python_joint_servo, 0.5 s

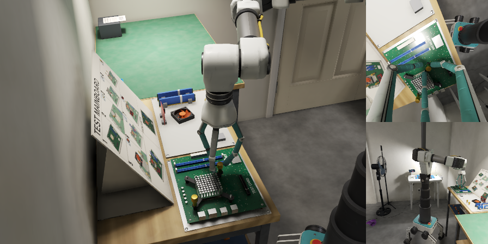R joints 84 3 -98 109 81 -85 -49, 402 176 57, 0 0 -100, -91 41 0, 25, tips 0 -19 200, 16 9 199, -20 2 200. Torso joints 414. Camera 211 796 681, 33 -73 -60, -92 -38 -6
arm.servo_j([1.463, 0.049, -1.706, 1.902, 1.406, -1.483, -0.851])
arm.gripper.move(0.025)
arm.move_thumb(0.000, -0.019, 0.200)
arm.move_index(0.016, 0.009, 0.199)
arm.move_middle(-0.020, 0.002, 0.200)
torso.move(0.414)

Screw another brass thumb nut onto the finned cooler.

arm.servo_j([1.521, 0.044, -1.755, 1.913, 1.443, -1.417, -2.062])
arm.move_middle(-0.016, 0.010, 0.199)
